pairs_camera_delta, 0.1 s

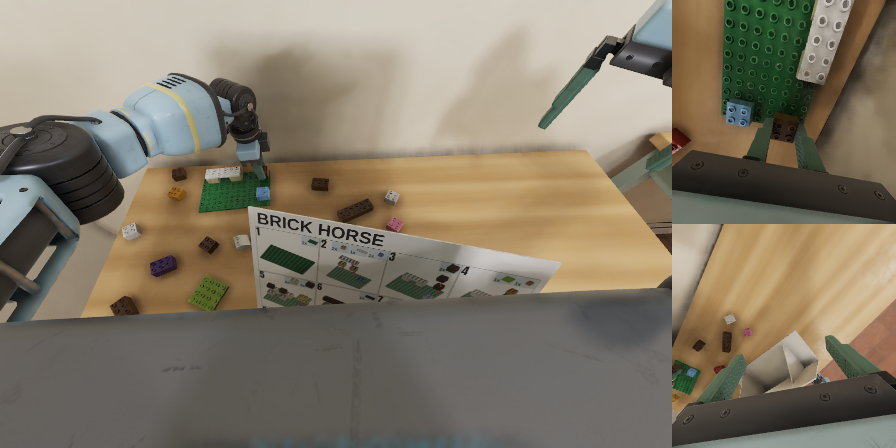R 324 -106 289, 0 49 87, 80 53 -30, 110. L -211 -153 670, 1 49 87, -13 -87 49, 31. Base. Head -3 60. Camera 550, 0 -50 -87

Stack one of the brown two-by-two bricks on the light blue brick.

L: position x=-1 y=+2 z=+3 grip=-31
